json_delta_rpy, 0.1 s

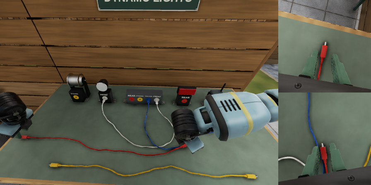R 414 -198 47, 18 -38 -91, -91 -41 -1, 22. L 419 558 50, 1 41 -91, 100 0 1, 28. Base. Camera 162 5 539, 76 4 -65, 6 -100 0

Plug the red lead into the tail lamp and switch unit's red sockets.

{"right": {"position": {"x": 1.9, "y": -8.4, "z": -7.1}, "rotation": {"roll": 0.0, "pitch": 0.2, "yaw": -0.7}}, "left": {"position": {"x": 0.0, "y": 0.9, "z": -2.4}, "rotation": {"roll": 0.0, "pitch": 0.0, "yaw": 0.3}}}
